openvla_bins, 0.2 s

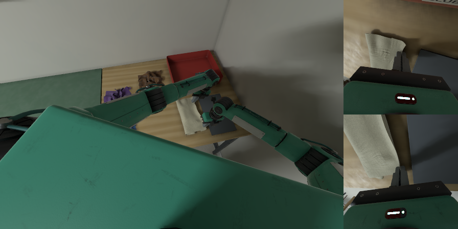R 200 62 811, -20 49 85, 96 -8 27, 2. L 147 -93 901, -31 51 80, 93 -3 37, 2. Base. Head 18 62. Camera 778, 0 -47 -88

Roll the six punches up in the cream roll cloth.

129 128 128 128 128 128 37 128 128 128 128 130 127 37 128 128 128 128 128
